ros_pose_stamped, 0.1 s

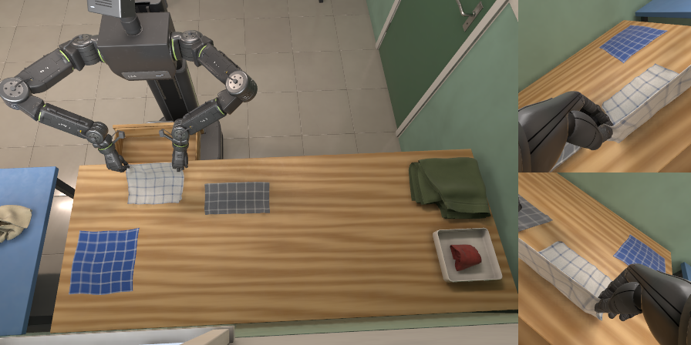R 464 -111 905, -18 19 -96, 98 9 -17, 0, tips 12 36 106, 16 44 106, 4 41 107, -11 38 103, -23 40 92. L 465 104 905, -19 -20 -96, -98 9 17, 0, tips 13 -40 102, 18 -46 105, 3 -46 104, -11 -42 103, -23 -44 92. Base. Camera 1063 432 2217, -38 2 -92, 5 100 0
right_pose: {position: {x: 0.4644, y: -0.1114, z: 0.9053}, orientation: {x: -0.676, y: -0.724, z: -0.009, w: 0.134}}
right_gripper: {position: 0.0000}
right_thumb: {thumb_x: 0.0122, thumb_y: 0.0359, thumb_z: 0.1055}
right_index: {index_x: 0.0158, index_y: 0.0437, index_z: 0.1058}
right_middle: {middle_x: 0.0035, middle_y: 0.0409, middle_z: 0.1065}
right_ring: {ring_x: -0.0107, ring_y: 0.0381, ring_z: 0.1026}
right_little: {little_x: -0.0233, little_y: 0.0396, little_z: 0.0920}
left_pose: {position: {x: 0.4653, y: 0.1038, z: 0.9054}, orientation: {x: 0.676, y: -0.724, z: 0.008, w: 0.137}}
left_gripper: {position: 0.0000}
left_thumb: {thumb_x: 0.0134, thumb_y: -0.0396, thumb_z: 0.1015}
left_index: {index_x: 0.0180, index_y: -0.0464, index_z: 0.1049}
left_middle: {middle_x: 0.0032, middle_y: -0.0464, middle_z: 0.1041}
left_ring: {ring_x: -0.0107, ring_y: -0.0425, ring_z: 0.1026}
left_little: {little_x: -0.0228, little_y: -0.0441, little_z: 0.0918}
base: {forward: 0.0000, left: 0.0000, turn_left: 0.000}

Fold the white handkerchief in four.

right_pose: {position: {x: 0.4733, y: -0.1127, z: 0.9019}, orientation: {x: -0.673, y: -0.723, z: 0.012, w: 0.153}}
right_thumb: {thumb_x: 0.0145, thumb_y: 0.0555, thumb_z: 0.0980}
right_index: {index_x: 0.0165, index_y: 0.0305, index_z: 0.1013}
right_middle: {middle_x: 0.0039, middle_y: 0.0343, middle_z: 0.1025}
right_little: {little_x: -0.0232, little_y: 0.0396, little_z: 0.0920}
left_pose: {position: {x: 0.4743, y: 0.1027, z: 0.9020}, orientation: {x: 0.673, y: -0.723, z: -0.011, w: 0.155}}
left_thumb: {thumb_x: 0.0142, thumb_y: -0.0458, thumb_z: 0.0988}
left_index: {index_x: 0.0173, index_y: -0.0400, index_z: 0.1025}
left_middle: {middle_x: 0.0035, middle_y: -0.0454, middle_z: 0.1038}
left_little: {little_x: -0.0227, little_y: -0.0441, little_z: 0.0918}
base: {forward: 0.0002, left: 0.0000, turn_left: 0.000}
